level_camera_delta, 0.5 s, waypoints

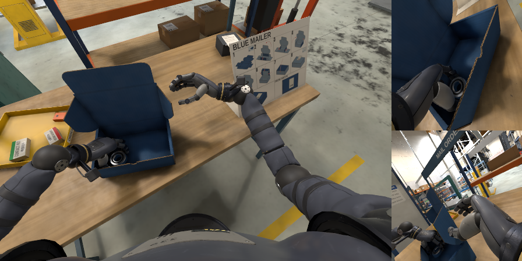R -60 411 410, -87 19 -46, -49 -36 79, 45, tips 15 17 124, 21 77 125, 4 77 125, -12 77 121, -27 80 109. L -291 587 254, 0 100 0, -47 0 -88, 67, tips 15 -6 125, 23 -88 125, 6 -87 125, -10 -40 66, -22 -39 59. Base. Head -5 57. Camera 1428, 0 84 54, 100 0 0

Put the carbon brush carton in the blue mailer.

R500500500500500500501t500500500i500501500m500500500r500500500l500500500 L497424498500500500501t499501499i500500499m500499500r500500500l501501501 B500500500 E504501
